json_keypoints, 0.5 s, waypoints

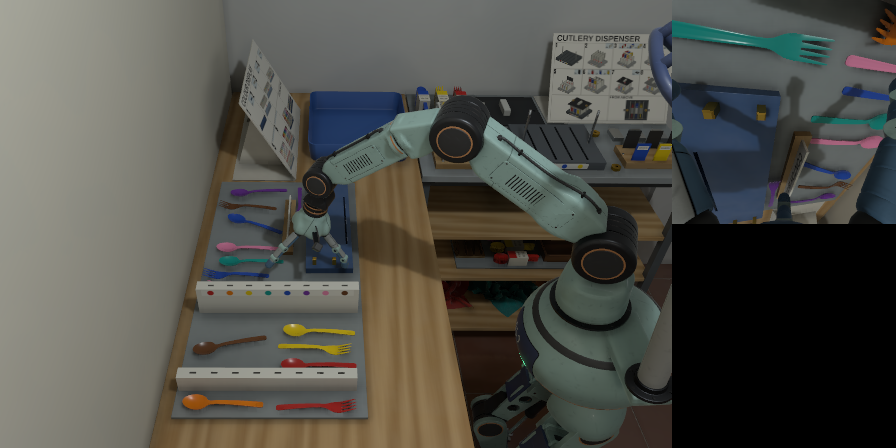R 598 -232 902, 19 -6 -98, 92 -33 20, 142, tips 0 -108 127, 96 55 129, -96 56 128. Base. Camera 535 915 1973, -1 -76 -65, -100 0 2
{"arm": {"points": [575.6, -224.1, 1019.6, 523.0, -204.7, 886.1, 672.6, -258.6, 917.8], "thumb": [0.0, -108.2, 127.5], "index": [95.5, 55.4, 128.7], "middle": [-95.9, 55.6, 128.1]}, "base": [0.0, 0.0, 0.000]}

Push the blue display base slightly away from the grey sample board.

{"arm": {"points": [575.6, -222.7, 1046.2, 522.5, -203.5, 912.8, 672.4, -256.8, 944.0], "thumb": [0.0, -109.2, 127.5], "index": [95.3, 55.6, 128.8], "middle": [-95.9, 55.7, 128.1]}, "base": [0.0, 0.2, 0.001]}
